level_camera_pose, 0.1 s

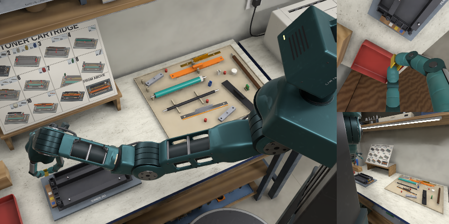R -349 1040 547, -17 98 -9, 48 1 -87, 84, tips 0 -122 127, 12 7 152, -12 7 153. Base. Camera 1252, 2 80 60, 100 -3 0
R413760387483598491548501413084t500500500i500500500m500500500 B500500500

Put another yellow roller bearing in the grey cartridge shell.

R413766387483598491548501413069i496498499m504497498
